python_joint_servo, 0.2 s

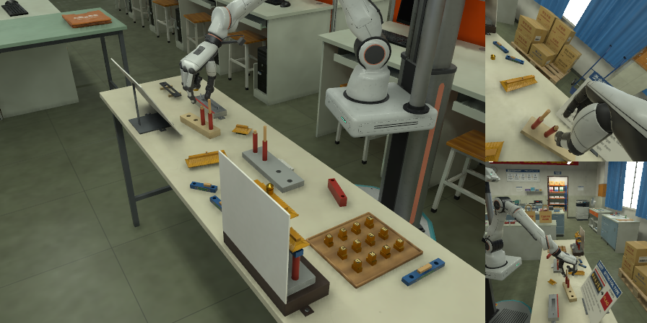R joints 16 23 103 41 42 -94, 687 -49 137, 4 4 -100, 87 50 5, 21, tips 21 37 177, 21 97 178, 9 62 105, -14 57 94, -30 55 85. Torso joints 476. Base. Camera 789 1483 781, -14 -84 -52, -98 18 -2
arm.servo_j([0.272, 0.398, 1.789, 0.708, 0.738, -1.640])
arm.gripper.move(0.021)
arm.move_thumb(0.021, 0.037, 0.177)
arm.move_index(0.021, 0.097, 0.178)
arm.move_middle(0.009, 0.062, 0.105)
arm.move_ring(-0.014, 0.057, 0.094)
arm.move_little(-0.030, 0.055, 0.085)
torso.move(0.476)
base.move(0.000, 0.000, 0.000)

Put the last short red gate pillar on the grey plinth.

arm.servo_j([0.269, 0.401, 1.803, 0.735, 0.712, -1.656])
arm.move_index(0.022, 0.096, 0.178)
arm.move_little(-0.030, 0.055, 0.084)
